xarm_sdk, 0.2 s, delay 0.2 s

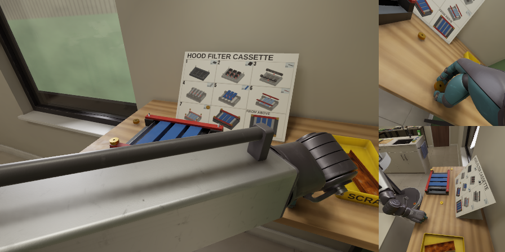R 540 -693 15, 0 -1 -100, 94 -34 1, 22, tips 15 27 122, 24 65 123, 6 65 123, -9 32 78, -18 32 70. Base. Camera 173 -515 425, 85 13 -50, 12 -99 -6
arm.set_servo_cartesian([540.0, -692.7, 15.2, 179.7, 0.3, 70.0])
arm.set_gripper_position(204)
arm.move_thumb(14.5, 27.4, 121.7)
arm.move_index(24.0, 64.7, 122.7)
arm.move_middle(6.2, 64.9, 122.9)
arm.move_ring(-8.7, 31.5, 78.0)
arm.move_little(-18.3, 32.0, 69.8)
base.move(0.0, 0.0, 0.0)

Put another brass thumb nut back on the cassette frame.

arm.set_servo_cartesian([539.3, -692.6, 22.6, 179.6, 0.3, 71.5])
arm.set_gripper_position(51)
arm.move_thumb(16.5, 39.5, 118.7)
arm.move_index(22.8, 57.6, 121.8)
arm.move_middle(6.2, 61.2, 121.1)
arm.move_ring(-8.6, 29.8, 71.5)
arm.move_little(-16.2, 30.2, 62.7)
base.move(0.0, 0.1, 0.0)
